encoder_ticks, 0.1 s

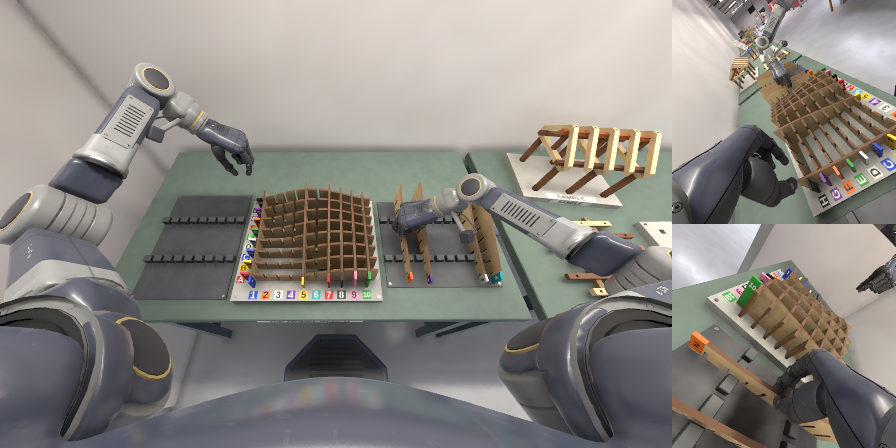R joints 62 72 -105 84 109 -56 -83, 461 -212 59, 13 0 -99, -1 100 0, 1, tips 15 38 124, 23 53 126, 7 54 125, -10 41 58, -21 41 53. L joints 42 80 -70 51 107 -96 -79, 557 261 222, -5 0 -100, 0 100 0, 10, tips 15 -29 125, 15 -64 126, 6 -44 75, -10 -40 66, -22 -39 59. Torso joints 672. Base. Head 0 57. Camera 104 0 663, 54 0 -84, 0 -100 0
2756,2863,852,3001,3293,1416,1106,1,15,38,124,23,53,126,7,54,125,-10,41,58,-21,41,53,2530,2957,1253,2632,3262,961,1154,10,15,-29,125,15,-64,126,6,-44,75,-10,-40,66,-22,-39,59,672,0,0,2048,2049,2700

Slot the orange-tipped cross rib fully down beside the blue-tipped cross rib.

2787,2901,878,3054,3318,1410,1119,0,17,58,117,21,42,122,6,45,121,-10,42,56,-21,41,52,2531,2955,1252,2634,3261,962,1154,10,15,-29,125,15,-64,125,6,-44,75,-10,-40,66,-21,-39,59,673,0,0,2048,2049,2699
